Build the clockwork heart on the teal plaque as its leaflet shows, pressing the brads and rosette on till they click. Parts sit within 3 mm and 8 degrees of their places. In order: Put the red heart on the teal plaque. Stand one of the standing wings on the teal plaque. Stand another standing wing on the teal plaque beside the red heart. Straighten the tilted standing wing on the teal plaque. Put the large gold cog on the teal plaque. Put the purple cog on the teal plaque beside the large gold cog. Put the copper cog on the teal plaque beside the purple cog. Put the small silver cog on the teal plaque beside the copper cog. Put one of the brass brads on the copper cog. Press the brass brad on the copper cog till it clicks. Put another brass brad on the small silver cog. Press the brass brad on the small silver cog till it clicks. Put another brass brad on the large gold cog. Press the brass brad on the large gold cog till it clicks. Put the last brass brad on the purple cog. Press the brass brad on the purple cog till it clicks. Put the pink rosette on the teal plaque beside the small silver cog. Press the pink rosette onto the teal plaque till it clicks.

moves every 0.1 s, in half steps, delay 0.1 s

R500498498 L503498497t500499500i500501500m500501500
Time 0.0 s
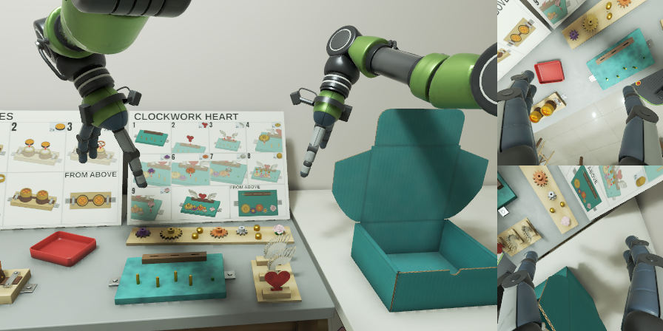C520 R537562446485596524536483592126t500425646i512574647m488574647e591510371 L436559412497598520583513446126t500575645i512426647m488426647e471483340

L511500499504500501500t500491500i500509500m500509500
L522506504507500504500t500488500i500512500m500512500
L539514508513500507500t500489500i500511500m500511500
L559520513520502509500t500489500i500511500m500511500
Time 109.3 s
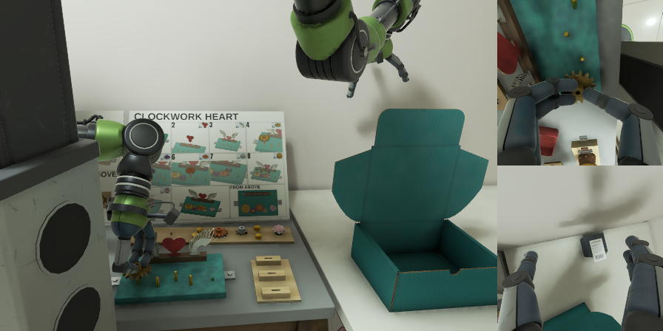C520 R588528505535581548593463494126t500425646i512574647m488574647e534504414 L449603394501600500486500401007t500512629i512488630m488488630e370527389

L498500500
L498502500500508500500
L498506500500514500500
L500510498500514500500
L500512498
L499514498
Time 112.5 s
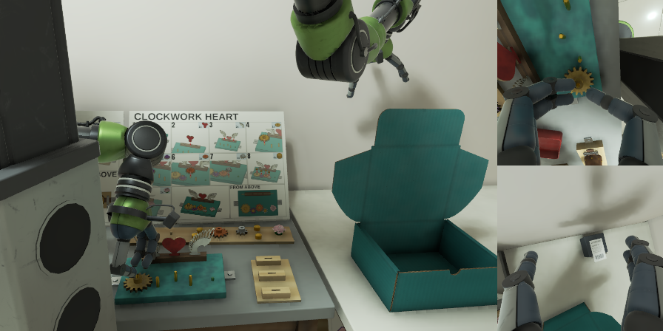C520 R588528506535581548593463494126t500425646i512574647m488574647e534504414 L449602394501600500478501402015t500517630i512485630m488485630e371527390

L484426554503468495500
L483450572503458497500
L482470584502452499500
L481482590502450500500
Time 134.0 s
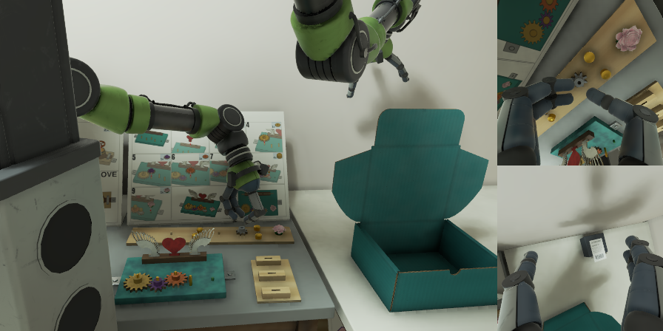C520 R588528505535581548593463494126t500425646i512574647m488574647e534504413 L498605447500600500567500425016t500517629i512484630m488484630e418522414

hold
L500512498
L500526498502500500500
L500534498
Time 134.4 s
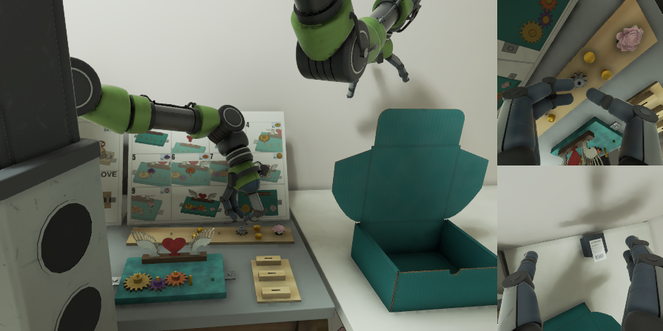C520 R588528506535581548593463494126t500425646i512574647m488574647e534504413 L498605447500600500567500425016t500517629i512484630m488484630e418522414

L499534498
L499522498
L499512498
hold
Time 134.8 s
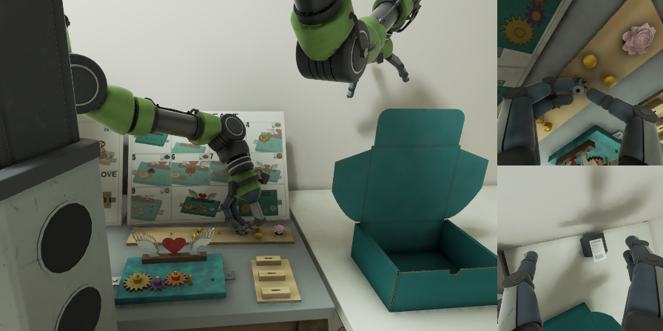C520 R588528506535581548593463494126t500425646i512574647m488574647e534504413 L498611447500600500567501425016t500517629i512484630m488484630e420521415

hold
hold
Lt500496500i500504500m500504500
Lt500495500i500505500m500505500
Lt500495500m500505500
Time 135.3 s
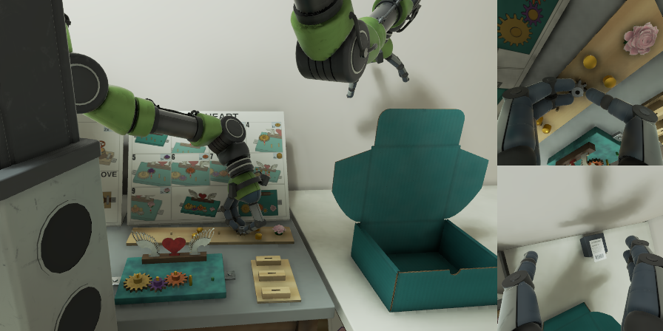C520 R588528505535581548593463494126t500425646i512574647m488574647e534504413 L498611447500600500567501425013t500515629i512486630m488485631e421521416

Lt500495500i500505500m500505500
Lt500500499i500502500m500505500
Lt500498499i500501499m500501499
Lt500498498i500501498m500501498
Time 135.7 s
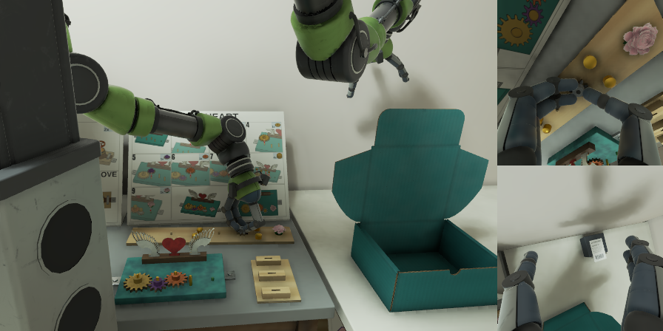C520 R588528505535581548593463494126t500425646i512574647m488574647e534504413 L498611447500600500567501425007t500513630i512489631m488489631e421521416

Li500501499
Lm500501499
hold
hold
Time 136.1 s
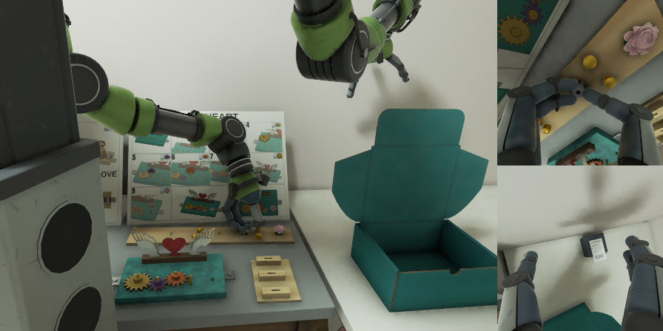C520 R588528505535581548593463494126t500425646i512574647m488574647e534504413 L499611447500600500567501425007t500512629i512488630m488489630e421521416

L496504499
L496508499
L498510500
L498506500
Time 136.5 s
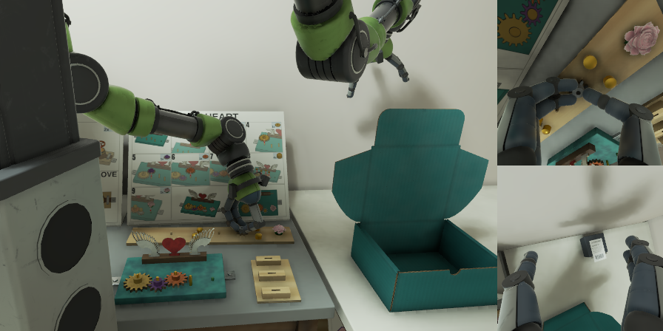C520 R588528505535581548593463494126t500425646i512574647m488574647e534504413 L498612447500600500567500425006t500512629i512488630m488489630e421521416

L496500499
L496490499
L497468497
L496442491500504500500
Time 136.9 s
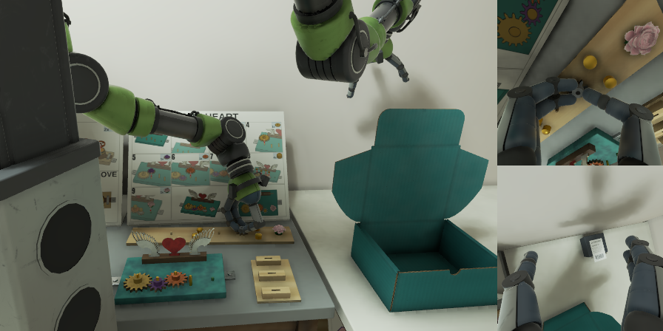C520 R588528506535581548593463494126t500425646i512574647m488574647e534504413 L498612447500600500567501425007t500512628i512488631m488488631e421521416

L490416466500512498500
L481402439500524498500
L470404410501534496500
L462412391501544496500
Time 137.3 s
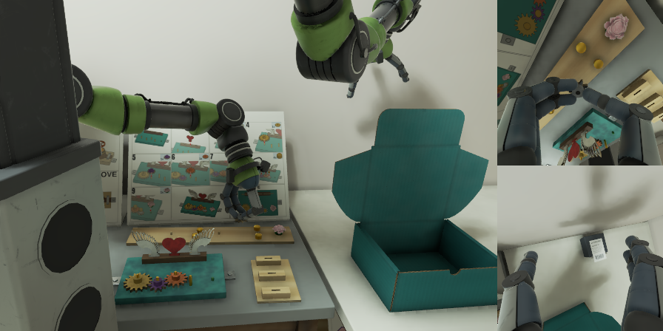C520 R588528506535581548593463494126t500425646i512574647m488574647e534504413 L497599442501600501561500421007t500512629i512488631m488488631e415524411

L455426379501548496500
L451438376501552496500
L445458376500552498500
L441480377500552500500t500499500i500503498
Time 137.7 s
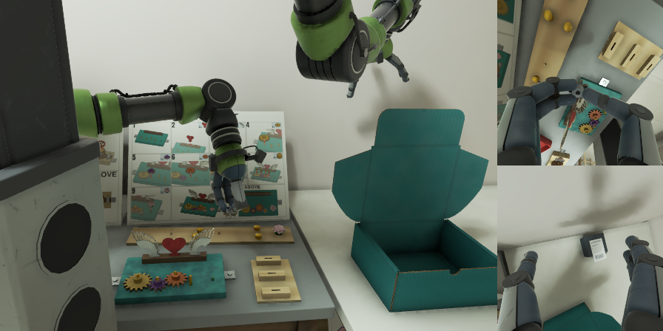C520 R588528505535581548593463494126t500425646i512574647m488574647e534504413 L491587423504600502539500408007t500512629i512488631m488488631e405527402

L436506378500552502500
L435528382499552504500
L437556393499548506500
L441576408499542506500
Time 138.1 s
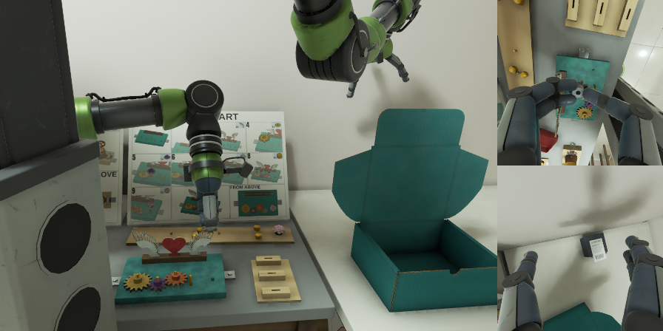C520 R588528505535581548593463494126t500425646i512574647m488574647e534504413 L481588404503600501511501401007t500512629i512488630m488488631e395529396

L454586437499530506500
L469580461
L484556481498508501500
hold
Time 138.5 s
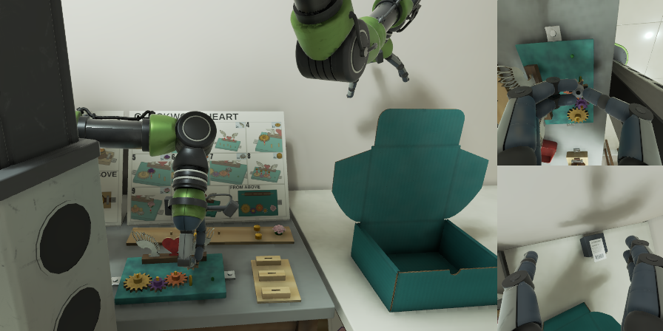C520 R588528505535581548593463494126t500425646i512574647m488574647e534504414 L474601395500600501495501400007t500512629i512489630m488488631e392529395

L497510497
hold
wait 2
L498500500500496500500
L498500500500490500500
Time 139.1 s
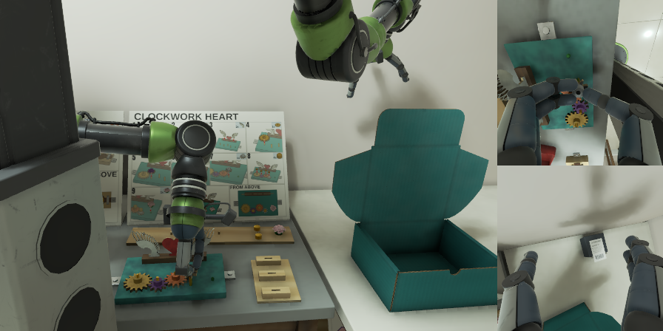C520 R588528505535581548593463494126t500425646i512574647m488574647e534504414 L474604394500600500494500400007t500512629i512489630m488488631e392529395

L500500500500482500500
L500500500500474500500
L500504500500474498500
L500508500
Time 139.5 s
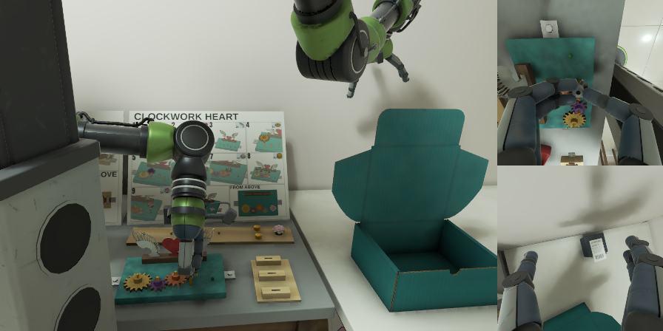C520 R588528505535581548593463494126t500425646i512574647m488574647e534504414 L474604394500600500502500400007t500512629i512489630m488488631e391529395

L498512500
L498514500
L499514498
L499514498
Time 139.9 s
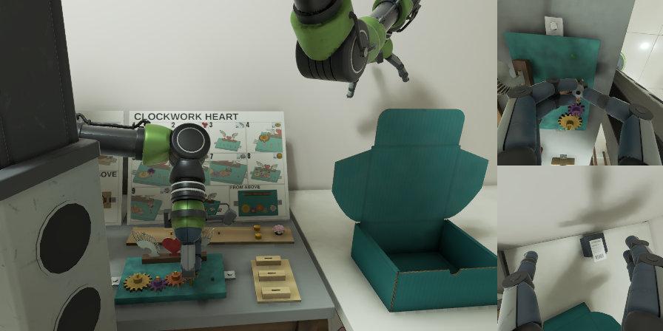C520 R588528505535581548593463494126t500425646i512574647m488574647e534504414 L474605394501600500510500400007t500512629i512489630m488488631e390529394

L499514498
L498514500
L498514500
L498514500
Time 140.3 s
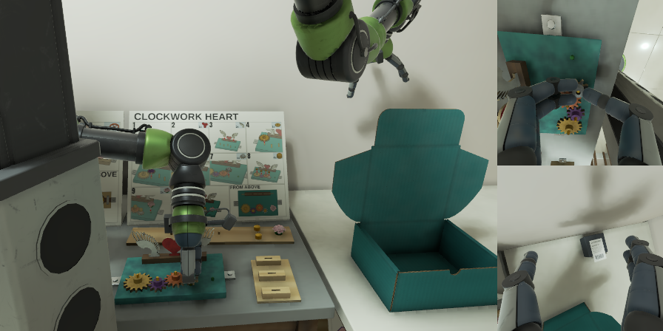C520 R588528505535581548593463494126t500425646i512574647m488574647e534504414 L474608394501600500510500400007t500512629i512489630m488488631e391529395

L498512500
hold
hold
hold
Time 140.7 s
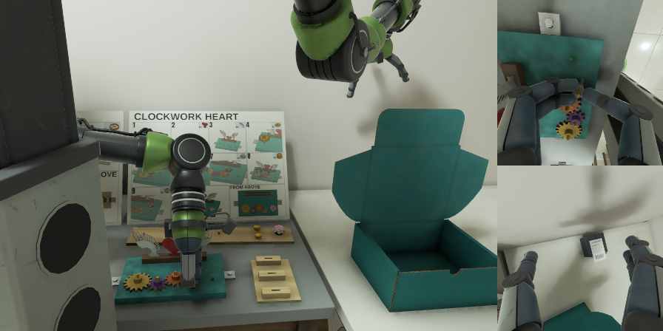C520 R588528505535581548593463494126t500425646i512574647m488574647e534504414 L474610394501600500510500400007t500512629i512489630m488488630e391529395

Lt500499500i500502499m500502499
Li500501500m500501500
Lt500501500i500499500m500499500
Lt500502500i500498500m500497500
Lt500504500i500496500m500496500
Lt500503500
Li500498500
Lt500501500
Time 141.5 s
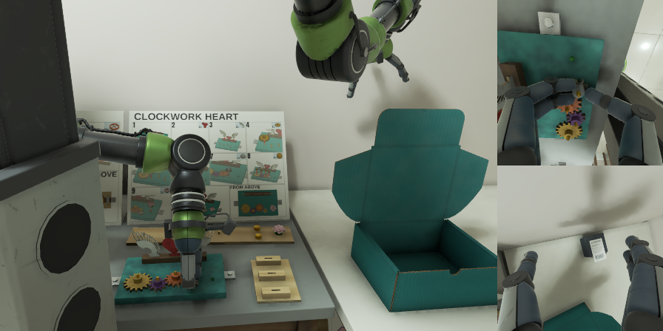C520 R588528505535581548593463494126t500425646i512574647m488574647e534504414 L474610394501600500510500400013t500515629i512486630m488485631e391529395

L499496498
L499478498
L500454500
L511424507502496500500
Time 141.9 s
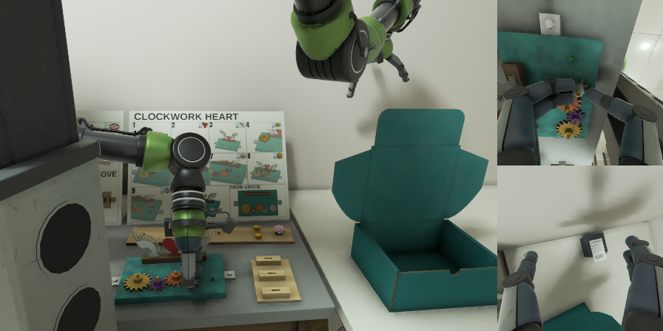C520 R588528505535581548593463494126t500425646i512574647m488574647e534504414 L474607394501600500510500400015t500516629i512485630m488485631e390529395

L526406519502492499500
L547404541502484499500
L566416564503478497500
L577434588500470498500
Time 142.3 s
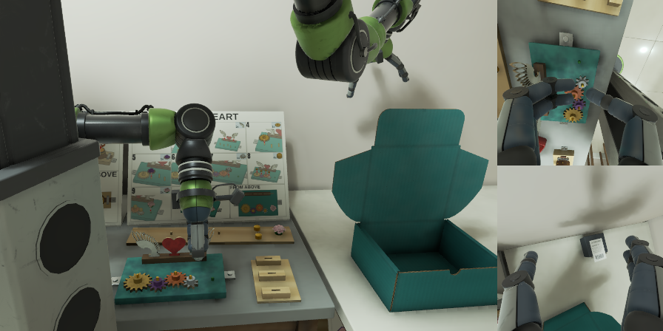C520 R588528505535581548593463494126t500425646i512574647m488574647e534504414 L479595398502600501515501401015t500516629i512485630m488485631e391529395

L577454602500464498500
L571474615500460500500
L566492622500460500500
L561508625500460500500
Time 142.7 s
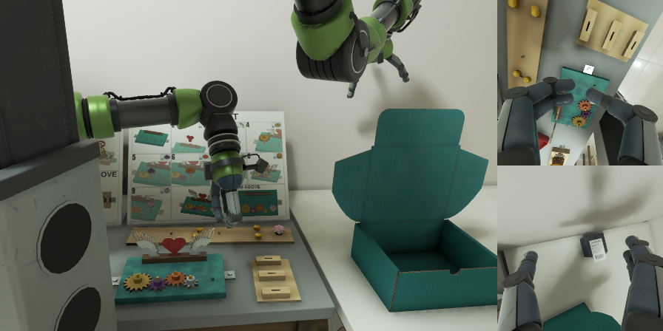C520 R588528506535581548593463494126t500425646i512574647m488574647e534504414 L492588414502600501534500406015t500516629i512485630m488485631e402528399

L560520627500460500500
L556530626500462502500
L552536625500462502500
L546550617500466502500
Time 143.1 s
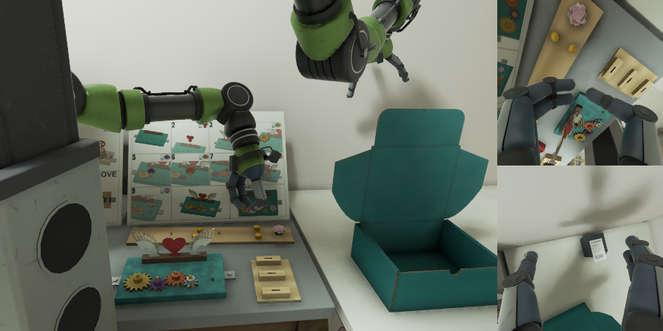C520 R588528505535581548593463494126t500425646i512574647m488574647e534504413 L502591435501600500553500415015t500516629i512485630m488485631e414525408

L538564603500470500500
L523572572502480500500
L508570539502488500500
L500550516
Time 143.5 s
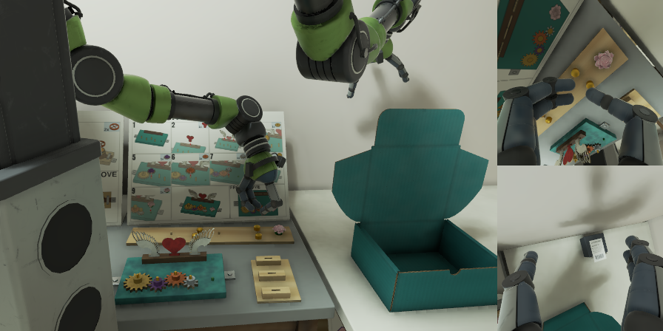C520 R588528506535581548593463494126t500425646i512574647m488574647e534504413 L508601450499600499565500424015t500516629i512485630m488485631e427518418

hold
hold
hold
hold
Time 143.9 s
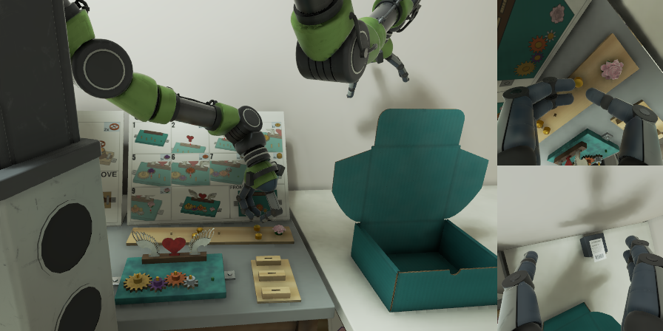C520 R588528505535581548593463494126t500425646i512574647m488574647e534505413 L508606452499600500567500425015t500516629i512485630m488485631e430515421

hold
L497514497500500498500
L497530497
L497540497
L496538499
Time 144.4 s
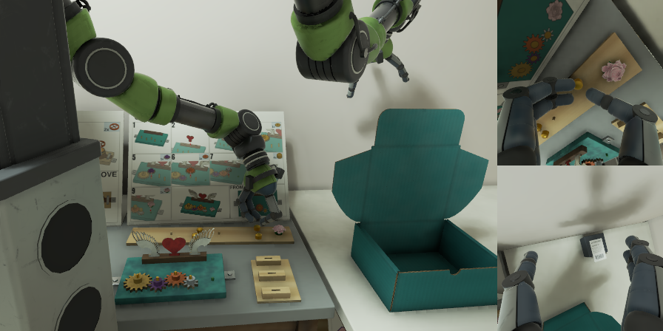C520 R588528505535581548593463494126t500425646i512574647m488574647e534504413 L508609451500600500567500425015t500516629i512485630m488485631e431515422

L496526499
hold
hold
hold
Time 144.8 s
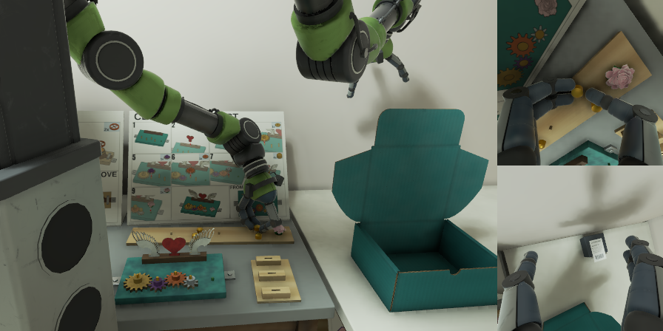C520 R588528505535581548593463494126t500425646i512574647m488574647e534504413 L508613451500600500567500425014t500516629i512485630m488485631e434512424

Lt500501501
Lt500497501i500504500m500504500
Lt500496501i500505500m500505500
Lm500505500
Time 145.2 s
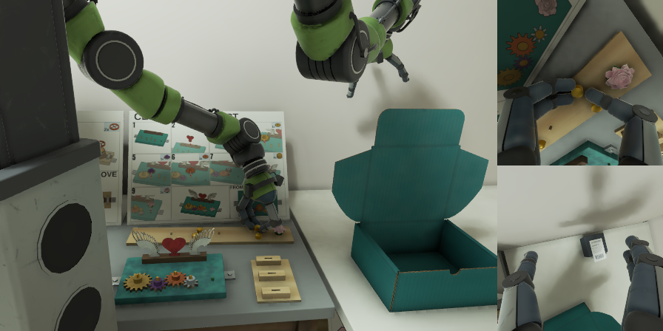C520 R588528505535581548593463494126t500425646i512574647m488574647e534504413 L508613451500600500567500425012t500515629i512486630m488486631e435511424

Lt500495500i500505500m500505500
Lt500499500i500501500m500501500
Lt500498499i500501499m500502499
Lt500497498i500501498m500502498
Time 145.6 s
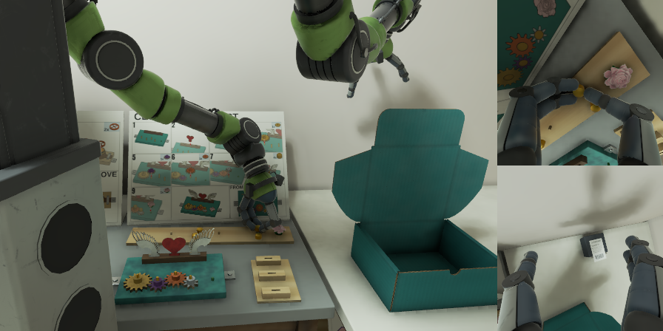C520 R588528505535581548593463494126t500425646i512574647m488574647e534504413 L508613451500600500567500425008t500514630i512489631m488489631e435511424

Lt500496498i500502498m500503498
Li500502499
Lm500502499
hold
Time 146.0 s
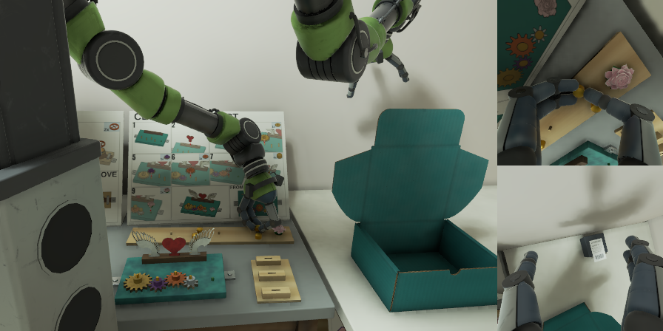C520 R588528506535581548593463494126t500425646i512574647m488574647e534504413 L508613451500600500567500425007t500513629i512489630m488489631e435511424

hold
L497476497
L496450493500502500500
L487422472500508498500
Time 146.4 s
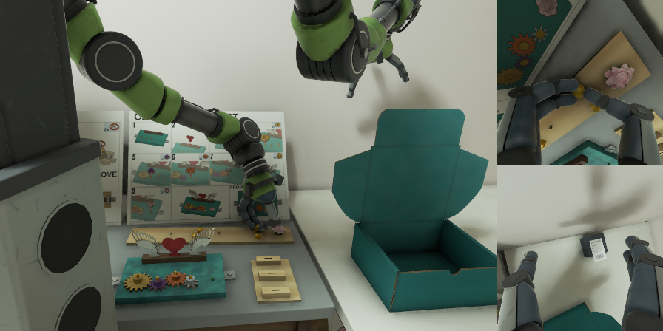C520 R588528506535581548593463494126t500425646i512574647m488574647e534504413 L508612451500600500567500425007t500513629i512489630m488489631e434512424

L468408446501514496500
L449412419501520496500
L435420401501524496500
L427430392502528499500
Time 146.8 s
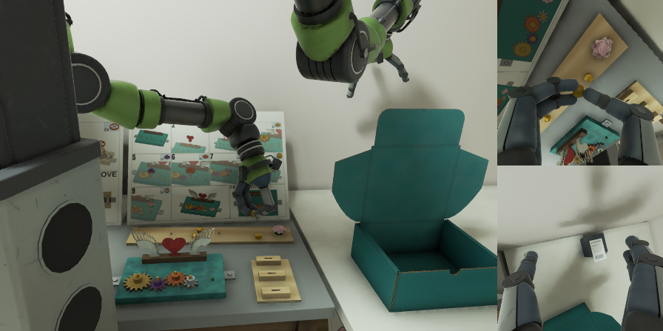C520 R588528506535581548593463494126t500425646i512574647m488574647e534505413 L504599443502600501561499421007t500513629i512489630m488489631e422521415

L421438389502530499500
L420446386502532499500
L417458382502532499500
L415472379500532500500
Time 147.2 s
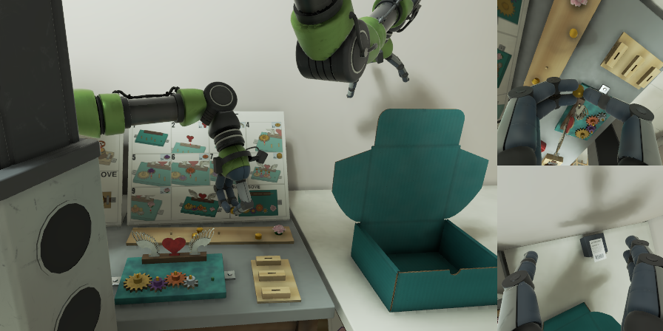C520 R588528505535581548593464494126t500425646i512574647m488574647e534504413 L492589426504600502547500412007t500513629i512489630m488489631e406527403

L414488379500532502500
L410506384499532504500
L408526394499532504500
L413556414497526505500
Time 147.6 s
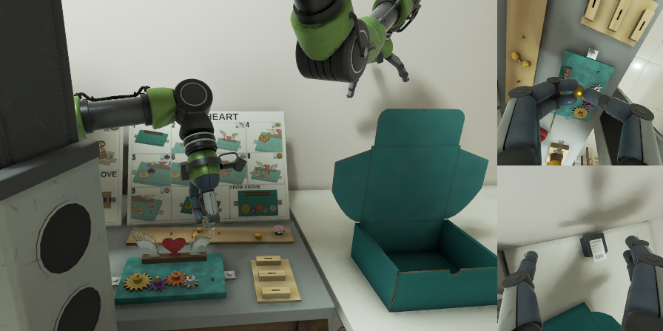C520 R588528505535581548593463494126t500425646i512574647m488574647e534504413 L479588407504600502531501405007t500513629i512489630m488489631e391529395

L426580435496520507500
L448588462
L468582479
L484554492500502502500
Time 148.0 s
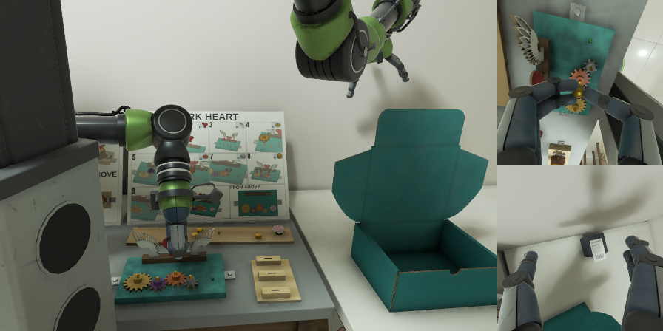C520 R588528505535581548593463494126t500425646i512574647m488574647e534504414 L468599398501600501521500402007t500513629i512489630m488489631e382529392

L491530496
hold
hold
hold
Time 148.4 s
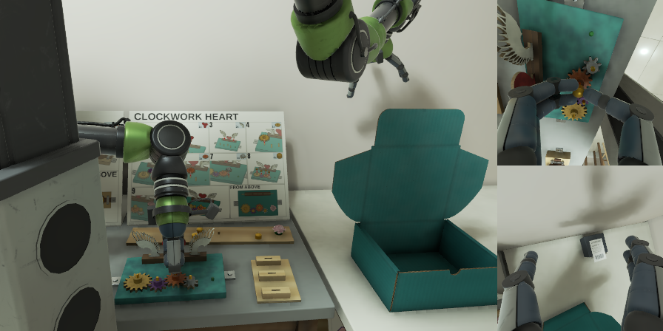C520 R588528506535581548593463494126t500425646i512574647m488574647e534504414 L466605397500600500520500402007t500513629i512489630m488489631e381529392

hold
L500500498
L502504499
L502508499
L500510500
L498510500
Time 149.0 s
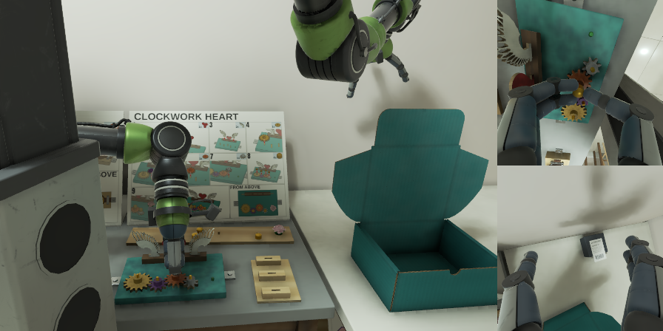C520 R588528505535581548593463494126t500425646i512574647m488574647e534504414 L467605397500600500520500402007t500513629i512489630m488489631e382529393

L498510500
L498510500
hold
hold
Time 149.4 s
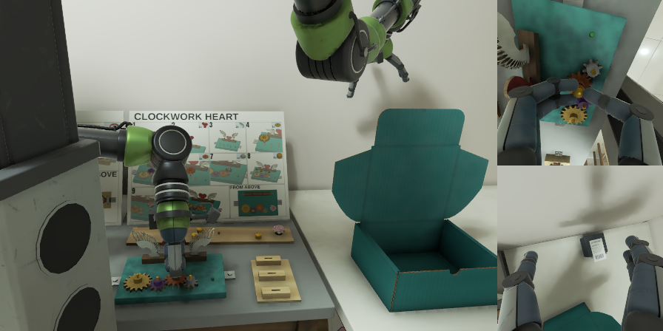C520 R588528505535581548593463494126t500425646i512574647m488574647e534504414 L467607397500600500520500402007t500513629i512489630m488489631e382529393

hold
Lt500498500
Lt500499500i500501500m500501500
Lt500501500i500499500m500499500
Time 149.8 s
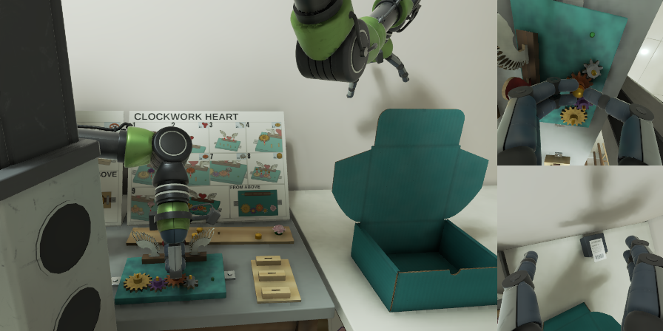C520 R588528505535581548593463494126t500425646i512574647m488574647e534504414 L467607397500600500520500402007t500513629i512489630m488489631e383529393

Lt500502500i500498500m500498500
Lt500503500i500497500m500497500
hold
hold
L499498498i500498500m500498500
